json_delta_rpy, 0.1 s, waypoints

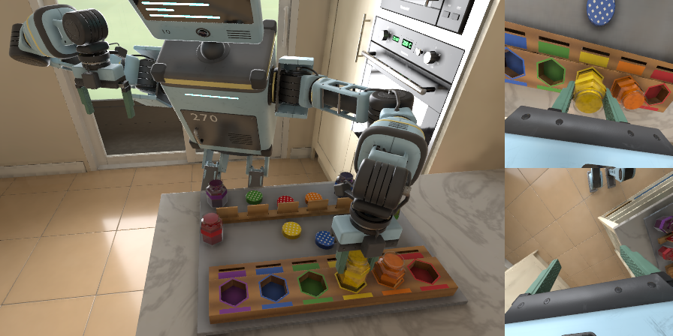R 360 -223 255, 0 0 -100, 0 100 0, 110. L 606 425 90, 0 0 -100, -31 95 0, 50. Base. Camera 1033 298 608, -80 -16 -58, -19 98 0

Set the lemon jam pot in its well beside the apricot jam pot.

{"right": {"position": {"x": 0.4, "y": 0.5, "z": -0.2}}, "left": {"position": {"x": -0.4, "y": -0.4, "z": -21.2}, "grip": 0.39}, "base": {"forward": -0.1, "left": 0.1, "turn_left": 0.0}}
